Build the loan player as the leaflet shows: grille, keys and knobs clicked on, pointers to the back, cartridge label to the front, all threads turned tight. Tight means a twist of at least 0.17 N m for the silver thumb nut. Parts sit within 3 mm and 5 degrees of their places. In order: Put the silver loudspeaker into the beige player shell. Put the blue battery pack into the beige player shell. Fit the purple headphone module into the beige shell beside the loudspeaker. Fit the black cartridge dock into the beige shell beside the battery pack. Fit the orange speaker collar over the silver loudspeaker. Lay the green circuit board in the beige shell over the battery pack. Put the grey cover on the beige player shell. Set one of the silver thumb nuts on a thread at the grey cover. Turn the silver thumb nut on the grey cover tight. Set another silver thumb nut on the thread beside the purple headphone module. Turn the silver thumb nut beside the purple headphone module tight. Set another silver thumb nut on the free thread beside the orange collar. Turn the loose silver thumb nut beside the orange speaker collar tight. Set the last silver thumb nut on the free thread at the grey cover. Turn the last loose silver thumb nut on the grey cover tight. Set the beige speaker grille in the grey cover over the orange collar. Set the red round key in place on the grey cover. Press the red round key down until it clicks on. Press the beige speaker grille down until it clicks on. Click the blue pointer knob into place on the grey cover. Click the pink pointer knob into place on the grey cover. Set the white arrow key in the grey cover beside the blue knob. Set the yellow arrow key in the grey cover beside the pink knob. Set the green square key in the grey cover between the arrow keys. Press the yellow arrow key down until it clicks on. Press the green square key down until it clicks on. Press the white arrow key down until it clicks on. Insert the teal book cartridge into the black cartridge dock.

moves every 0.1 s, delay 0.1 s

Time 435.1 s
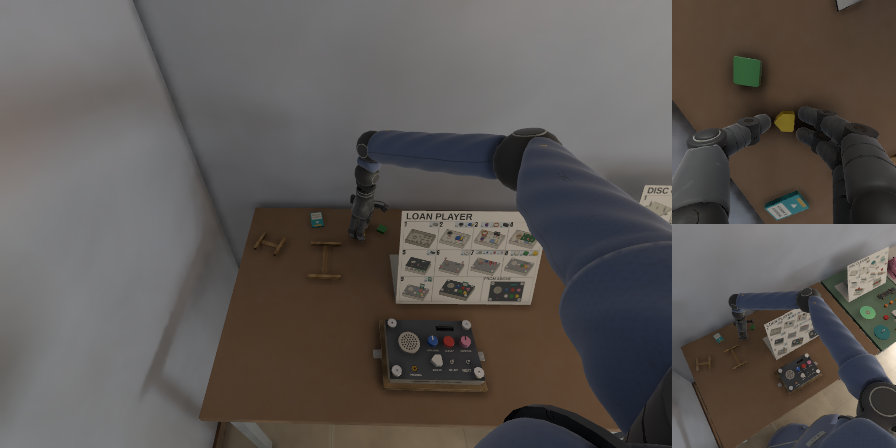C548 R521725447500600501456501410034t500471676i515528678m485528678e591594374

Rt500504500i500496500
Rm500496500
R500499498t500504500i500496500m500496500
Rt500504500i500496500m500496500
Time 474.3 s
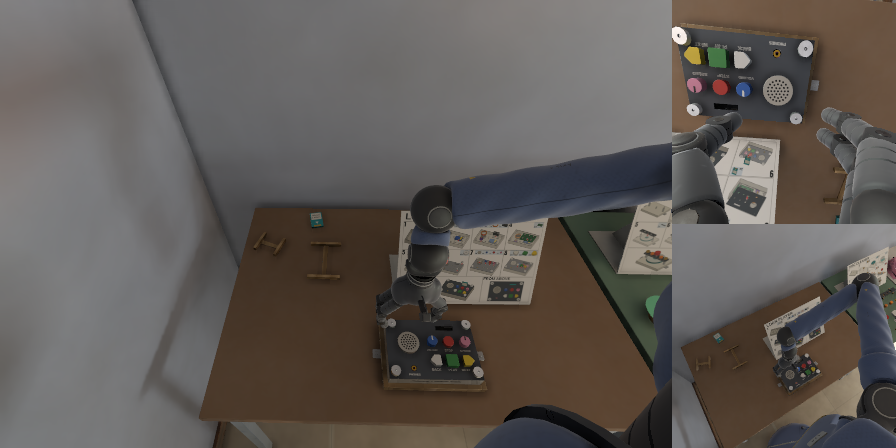C548 R543694346499600501400499499103t500432677i515559678m485558678e645577349

R470497535501499500500t500509500i500488493m500488490e471488524
R471498535501498500500t500509500i500488487m500487484e474496519
R471498535t500509500i500488484m500490486e475499517
R472498536500499500500t500511495i500496492m500496492
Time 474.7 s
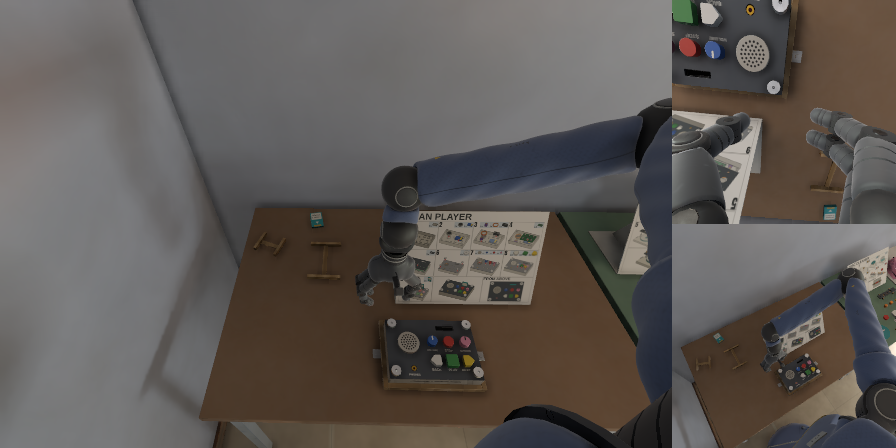C548 R530693363499600501400500497073t500444677i515541671m485539668e632572360

R473499537500499500500t500512489i500497494m500499497
R474500537501498500500t500512485
R474499537t500511490i500498498m500498499
R474499537501499501500t500510500i500494498m500494498e473499513
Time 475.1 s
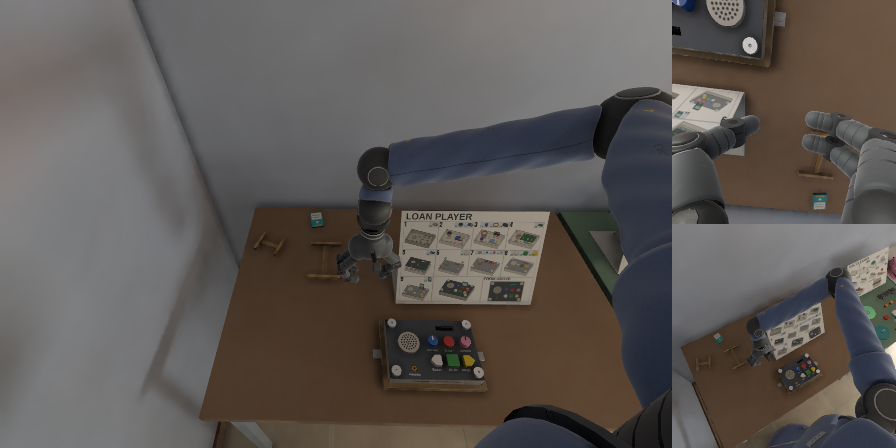C548 R518693379500600501400500495051t500460667i515534661m485534660e620572367

R475500538501499501500t500499501i500499500m500500501e472497513
R476501538501498500500t500500497m500501501
R476501538t500503495i500497499m500497499
R477501539501499500500t500499497i500502500m500501500
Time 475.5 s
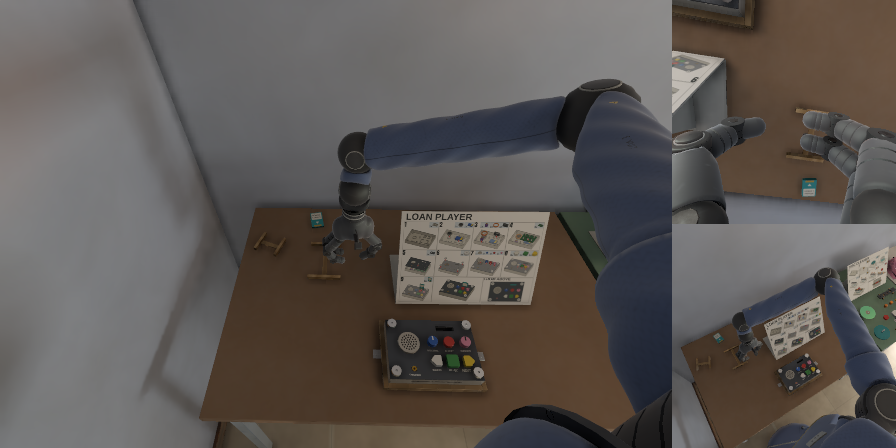C548 R508694395500600501400500493044t500465663i515532660m485532660e608571373

R478502539501499500500t500498498m500502500
R478502539501499501500i500503501
R479503540501498501500e470500509
R480504540
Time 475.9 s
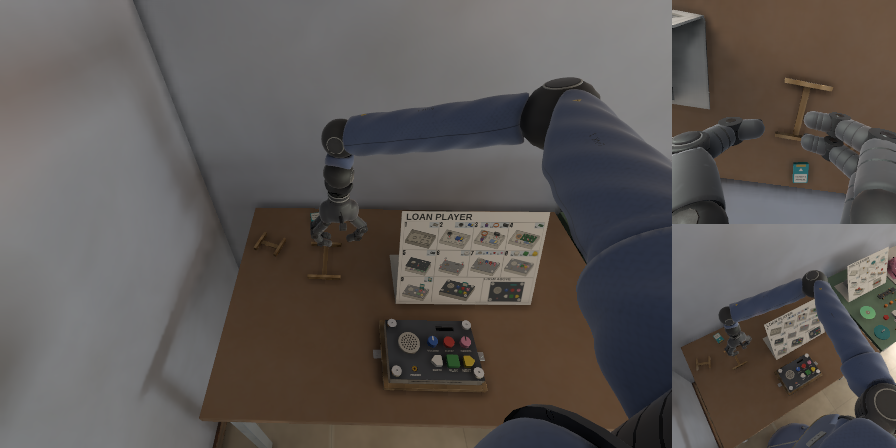C548 R500696410500600500400500491045t500465659i515533660m485532660e596573378

R479504541501499500500
R481505541501499500500
R482506541502498500500
R484508540
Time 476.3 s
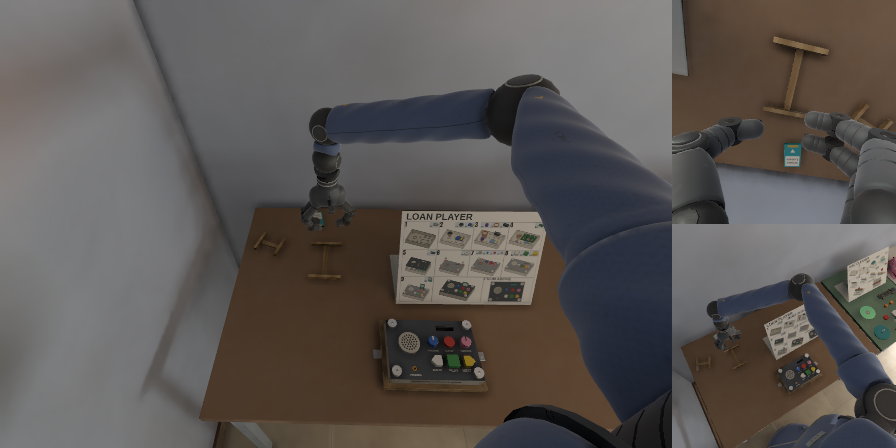C548 R490698430499600499401499489046t500465659i515533660m485533660e581573381

R484510540501499500500
R485512540501499500500e451509503
R486515539502498500500
R488519537
